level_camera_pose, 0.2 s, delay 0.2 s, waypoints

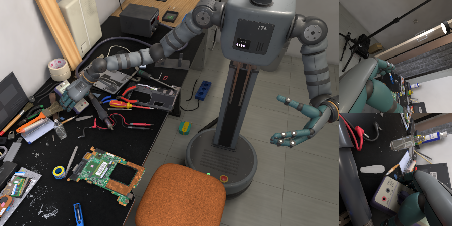R -409 876 860, -43 86 28, -54 0 -84, 87, tips 15 -4 125, 21 98 125, 4 98 125, -12 98 122, -28 98 106. L 297 546 485, -97 -5 24, 25 -28 93, 96, tips 15 12 123, 21 -106 124, 4 -106 125, -13 -107 122, -28 -104 102. Camera 907, 1 74 67, 100 -1 0
R398719465457586528446500416087t500500500i500500500m500500500r500500500l500500500 L574637371403495524525472593096t500500500i500500500m500500500r500500500l500500500

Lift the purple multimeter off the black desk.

R398719465456586527447499415044t505545499i502480502m499479503r500474499l496508496
